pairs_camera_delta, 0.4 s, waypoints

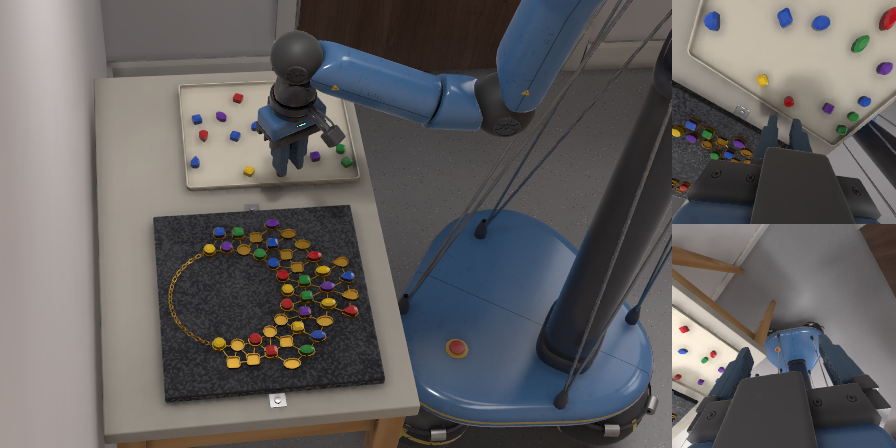R -28 -450 1935, -9 61 79, 44 -69 58, 94. L -76 -98 1762, -9 62 78, 83 -39 40, 20. Base. Camera 1387, 9 -61 -79

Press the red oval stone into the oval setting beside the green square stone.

R: position x=+0 y=+0 z=+0 | L: position x=-1 y=-113 z=+101 rotation rx=+1.0 ry=-4.8 rz=-5.9 | base forward=+0 left=+0 turn_left=+0.0
